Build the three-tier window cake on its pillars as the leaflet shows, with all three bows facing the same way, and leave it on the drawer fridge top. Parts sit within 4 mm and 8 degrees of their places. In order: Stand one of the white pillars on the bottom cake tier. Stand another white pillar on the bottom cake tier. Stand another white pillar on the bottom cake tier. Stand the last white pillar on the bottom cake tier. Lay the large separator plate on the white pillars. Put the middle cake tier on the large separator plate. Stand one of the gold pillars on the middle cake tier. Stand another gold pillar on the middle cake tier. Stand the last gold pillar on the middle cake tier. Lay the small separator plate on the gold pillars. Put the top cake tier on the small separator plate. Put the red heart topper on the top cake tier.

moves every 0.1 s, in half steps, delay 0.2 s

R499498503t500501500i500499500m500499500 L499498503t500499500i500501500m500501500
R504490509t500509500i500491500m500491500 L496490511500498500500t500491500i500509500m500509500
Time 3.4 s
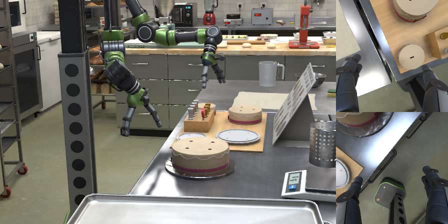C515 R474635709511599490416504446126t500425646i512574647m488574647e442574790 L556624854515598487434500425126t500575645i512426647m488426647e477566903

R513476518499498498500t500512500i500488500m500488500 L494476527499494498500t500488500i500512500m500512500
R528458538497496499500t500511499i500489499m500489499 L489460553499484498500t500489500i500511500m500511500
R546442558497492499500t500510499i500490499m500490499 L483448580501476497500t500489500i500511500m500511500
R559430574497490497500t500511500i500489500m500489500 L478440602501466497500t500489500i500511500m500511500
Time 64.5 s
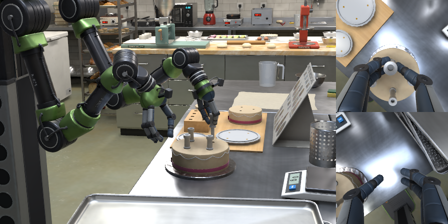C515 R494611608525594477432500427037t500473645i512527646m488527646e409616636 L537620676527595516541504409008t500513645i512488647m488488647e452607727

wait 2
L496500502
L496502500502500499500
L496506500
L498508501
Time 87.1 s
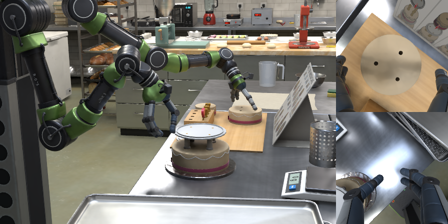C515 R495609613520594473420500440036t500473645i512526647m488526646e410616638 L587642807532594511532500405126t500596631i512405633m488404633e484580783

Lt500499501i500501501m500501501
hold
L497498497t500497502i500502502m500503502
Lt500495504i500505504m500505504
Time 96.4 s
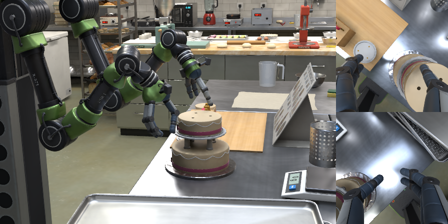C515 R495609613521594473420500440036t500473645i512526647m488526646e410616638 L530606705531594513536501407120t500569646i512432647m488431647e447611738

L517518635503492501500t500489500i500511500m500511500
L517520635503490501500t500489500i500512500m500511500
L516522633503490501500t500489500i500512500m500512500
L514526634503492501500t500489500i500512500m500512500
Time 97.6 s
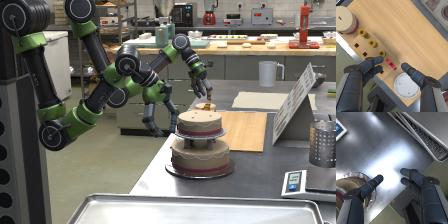C515 R495609613521594473420500440036t500473645i512526647m488526646e410616638 L539621774526595518548504413036t500527646i512475647m488473647e444613760

L499528518t500489497i500508498m500508498
Lt500501501i500499501m500500501
Lm500500501
L497500499
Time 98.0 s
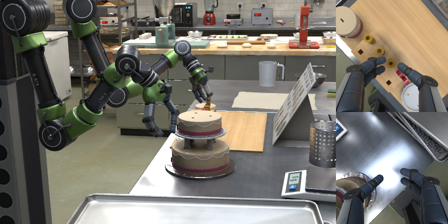C515 R495609613520594473420500440036t500473645i512526647m488526646e410616638 L540628783526595519549504413022t500519644i512480645m488479645e443613762

hold
Lt500501500
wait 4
L497498499
hold
hold
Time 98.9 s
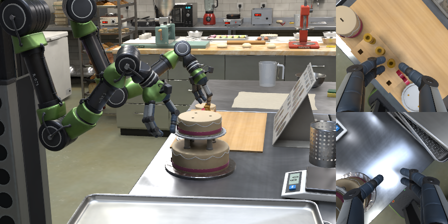C515 R495609613520594473420500440036t500473645i512526647m488526646e410616638 L540628782526594520550504413028t500523645i512478647m488478647e443613762

L497512497
L495530498
L495548498
L496554500
L497552499
L497542499
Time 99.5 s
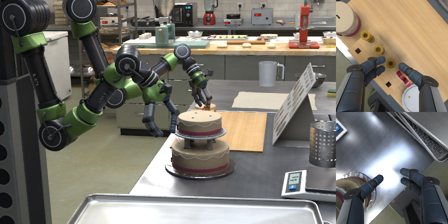C515 R495609613520594473420500440036t500473645i512526647m488526646e410616638 L539633782526594519550504413028t500523645i512478647m488478647e441614762

L498526501
hold
hold
Lt500496500i500504500m500504500
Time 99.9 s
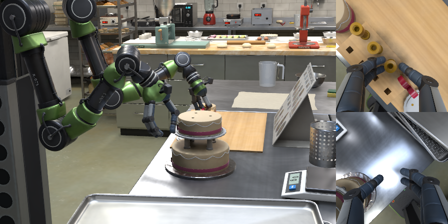C515 R495609613520594473420500440036t500473645i512526647m488526646e410616638 L539641782526594520550504413028t500523645i512478647m488478647e438615761

L497498499i500505500m500505500
Lt500496500i500505500m500505500
Lt500496500i500505500m500505500
Lt500496500i500505500m500505500
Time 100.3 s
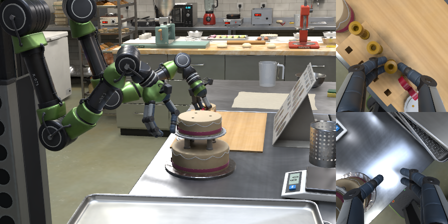C515 R495609613520594473420500440036t500473645i512526647m488526646e410616638 L539641782526594520550504413021t500520645i512482647m488481647e438615761

Lt500496500i500505500m500505500
Lt500496500i500505500m500505500
Lt500501500i500505500m500506500
Lt500499499i500502499m500502499
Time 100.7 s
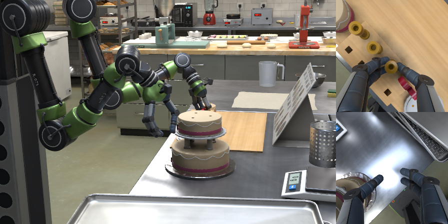C515 R495609613520594473420500440036t500473645i512526647m488526646e410616638 L539641782526594520550504413012t500516645i512487647m488487647e438615761

Lt500494498i500504498m500503498
Lt500490496i500505497m500505497
Lt500489496i500506497m500506497
Li500507497m500507497
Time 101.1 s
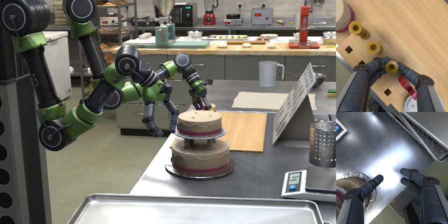C515 R495609613520594473420500440036t500473645i512526647m488526646e410616638 L539641782526594520550504413010t500515645i512488647m488488647e438615761

Lt500492497
Li500508497
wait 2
L497478499
L497454499
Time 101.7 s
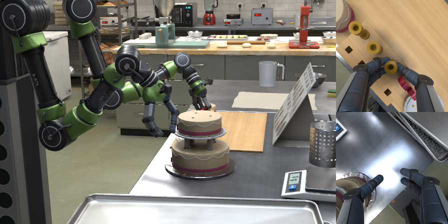C515 R495609613520594473420500440036t500473645i512526647m488526646e410616638 L539641782526594520550504413009t500514645i512488646m488488646e438615761

L500418500
L498396496
L496382482
L491384460501502502500
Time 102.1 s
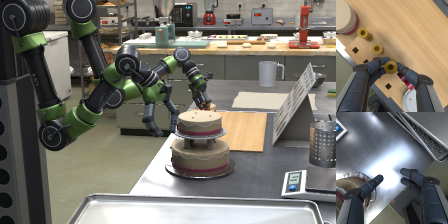C515 R495609613520594473420500440036t500473645i512526647m488526646e410616638 L539632782527594520549504413008t500514645i512488646m488489646e440615761

L485400428501504502500
L482420401499506503500
L478442383499506503500
L477452375499508503500
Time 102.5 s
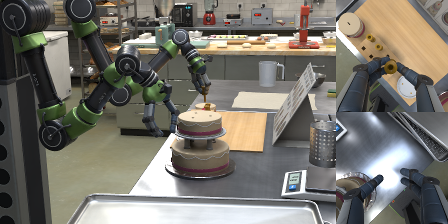C515 R495609613520594473420500440036t500473645i512526647m488526646e410616638 L538614774526594520548505413008t500514645i512488646m488489646e447612762

L476460373499508503500
L477464370498508501500
L475468371498508501500
L474470369498510501500
